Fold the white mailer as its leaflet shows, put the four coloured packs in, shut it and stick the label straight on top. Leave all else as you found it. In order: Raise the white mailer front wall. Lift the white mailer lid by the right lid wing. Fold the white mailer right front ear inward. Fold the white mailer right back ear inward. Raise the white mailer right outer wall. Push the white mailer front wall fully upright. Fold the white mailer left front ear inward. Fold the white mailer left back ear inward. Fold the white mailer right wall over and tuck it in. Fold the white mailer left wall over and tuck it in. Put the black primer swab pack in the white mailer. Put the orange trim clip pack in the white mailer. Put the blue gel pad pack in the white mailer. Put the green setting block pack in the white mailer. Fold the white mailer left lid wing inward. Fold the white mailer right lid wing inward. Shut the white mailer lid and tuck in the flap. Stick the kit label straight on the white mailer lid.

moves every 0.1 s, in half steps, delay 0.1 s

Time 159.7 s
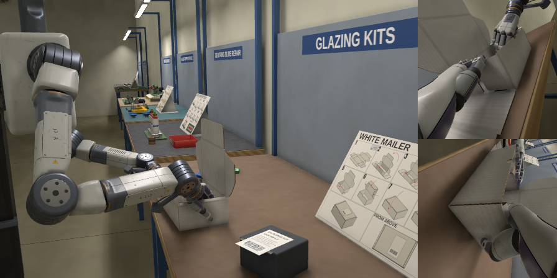C511 R497613532556580519470498595009t514540621i520564624m504564624r487563621l473564609e414569455 L465619590534580451435557550027t550394574i527359600m504347602r483356598l460377586e358574640

hold
hold
Lt501503503r497507508
Rt503515494i500491498m500495499r500497499
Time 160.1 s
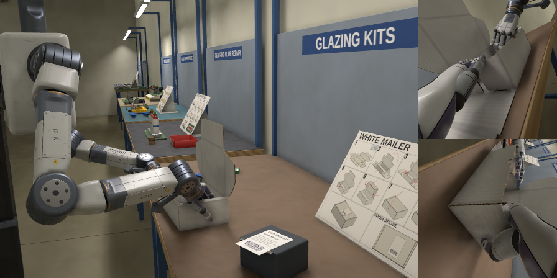C511 R497613532556580519470498595009t514540621i521563624m504563624r487563621l473563609e414569455 L465619590534580451435557550026t550394575i527359600m504347602r482356598l460377586e358574640

Rt500501500i500499500m500499500r500499500 Lt503503503r498507508
Rt500498500i500502500m500502500r500502500l500502500 Lt502502504r498507508
Rt500497500i500503500m500503500r500503500l500504500 Lt501502504r498507507
Rr500503500 Lt501503504r498507507
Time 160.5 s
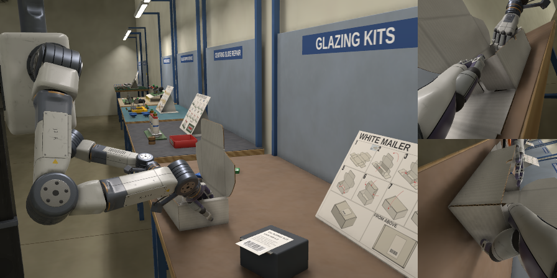C511 R496613533556580519470498595013t514537622i521565625m504565624r487564622l473564609e414569455 L465619590534580451435558550026t549394574i527359600m504347602r482354596l460377586e358574640

Lt502504504
Lt504504504r498509509
Ri500499499m500500499
Rt502502501i500497500m500499500r500497500l500499500 Lt504503503
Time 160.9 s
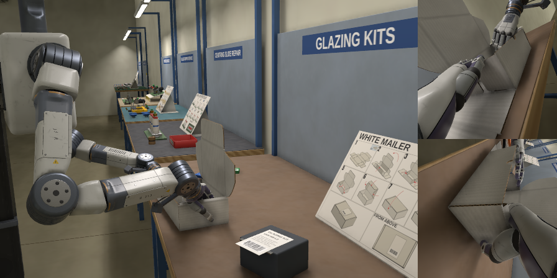C511 R496613533556581519470498595017t514536622i521568625m504567625r487567622l473567609e414569455 L465619590533580451435557550026t548394574i527359600m504347602r482355597l460377586e358574640

Rt503512497i500492498m500496499 Lt504503503
Rt504520493i500488497m500494499
hold
Rt503518492i499489497m500494498r501495498l500498500
